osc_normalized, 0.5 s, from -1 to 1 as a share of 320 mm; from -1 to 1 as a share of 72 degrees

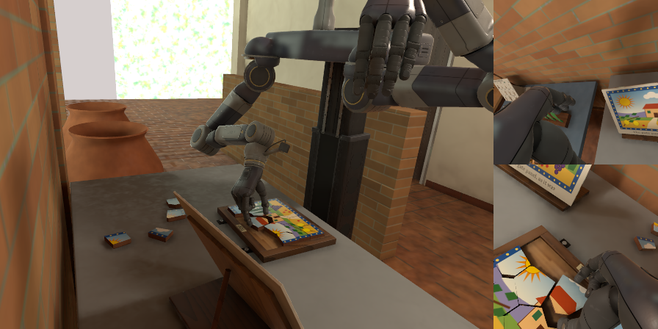R 267 46 39, -19 27 -94, 97 20 -14, 36, tips 15 11 124, 15 82 125, 6 43 72, -10 40 62, -22 39 56. L 402 411 442, 0 0 -100, -87 -50 0, 96, tips 15 12 123, 21 -106 124, 4 -106 125, -13 -107 122, -28 -104 102. Base. Camera 829 689 475, -59 -74 -32, -79 61 6

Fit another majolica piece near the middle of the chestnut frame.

[-0.051, -0.002, -0.001, 0.000, 0.000, 0.000, 0.25, 0.000, 0.000, 0.000, 0.000, 0.000, 0.000, 0.000, 0.002, 0.004, 0.000, 0.000, 0.011, 0.001, -0.001, 0.004, 0.000, 0.000, 0.000, 0.000, 0.000, 0.000, -1.00, 0.000, 0.000, 0.000, 0.000, 0.000, 0.000, 0.000, 0.000, 0.000, 0.000, 0.000, 0.000, 0.000, 0.000, 0.000, 0.000, 0.000, 0.000]
